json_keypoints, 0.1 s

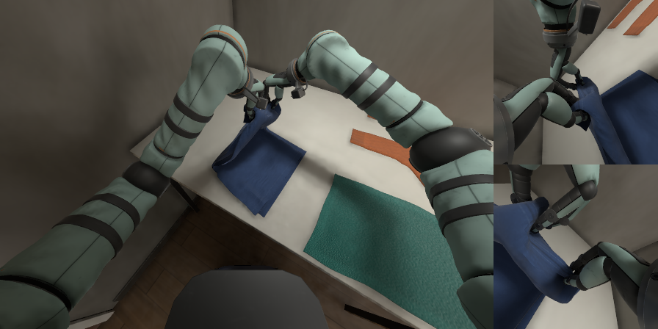R 654 -78 896, 5 7 -100, 65 76 9, 4, tips 13 27 105, 18 43 106, 3 44 107. L 575 -25 930, 5 -2 -100, -88 48 -5, 4, tips 12 -25 105, 18 -43 106, 2 -41 106. Base. Head 0 42. Camera 212 -6 1233, 54 0 -84, 0 -100 0
{"right": {"points": [647.3, -85.7, 1015.9, 645.9, -86.7, 895.3, 661.4, -68.5, 897.4], "thumb": [12.8, 26.8, 105.1], "index": [18.3, 43.4, 105.7], "middle": [3.3, 43.6, 107.2]}, "left": {"points": [569.4, -23.2, 1049.4, 564.6, -19.4, 928.9, 585.8, -31.0, 930.2], "thumb": [12.5, -25.0, 104.8], "index": [17.9, -42.9, 105.8], "middle": [2.4, -40.7, 106.3]}, "base": [0.0, 0.0, 0.000], "head": [-0.001, 0.732]}

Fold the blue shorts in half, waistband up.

{"right": {"points": [648.5, -82.9, 1015.0, 648.4, -83.1, 894.6, 661.4, -67.7, 896.2], "thumb": [16.4, 62.1, 87.9], "index": [15.3, 23.3, 94.5], "middle": [4.8, 29.4, 99.3]}, "left": {"points": [570.7, -20.0, 1049.2, 567.4, -17.7, 928.9, 584.9, -27.2, 929.9], "thumb": [16.2, -59.6, 88.8], "index": [14.9, -19.3, 92.6], "middle": [5.0, -28.5, 99.4]}, "base": [-7.7, -12.9, -0.001]}
